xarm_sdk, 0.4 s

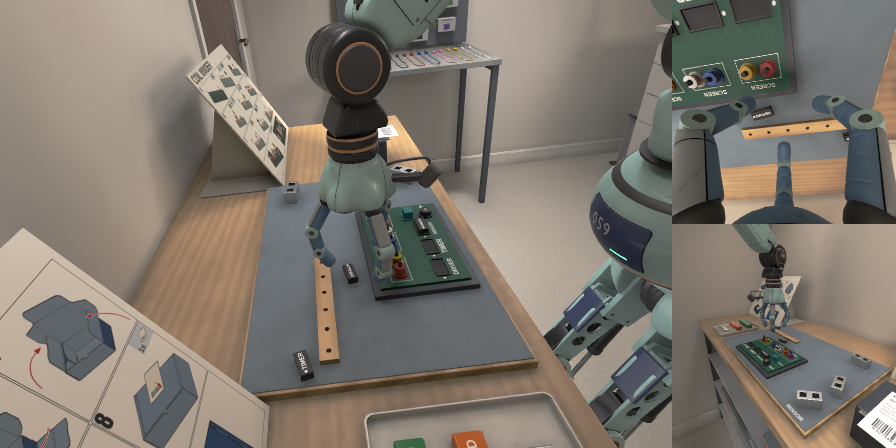R 531 131 80, -1 0 -100, 62 79 -1, 73, tips 0 -44 147, 39 22 147, -38 22 147. Base. Camera 567 591 417, -1 -85 -52, -99 7 -9
arm.set_servo_cartesian([530.6, 131.5, 79.9, -179.6, -0.1, 141.9])
arm.set_gripper_position(434)
arm.move_thumb(0.0, -44.1, 146.8)
arm.move_index(38.6, 22.0, 146.8)
arm.move_middle(-38.3, 22.3, 146.8)
base.move(0.0, 0.0, 0.0)

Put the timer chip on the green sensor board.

arm.set_servo_cartesian([589.1, 204.2, 77.5, -179.9, -0.2, 154.7])
arm.set_gripper_position(436)
arm.move_thumb(0.0, -44.2, 146.8)
arm.move_index(38.9, 22.1, 146.7)
arm.move_middle(-38.4, 22.6, 146.5)
base.move(0.2, 0.1, 0.0)
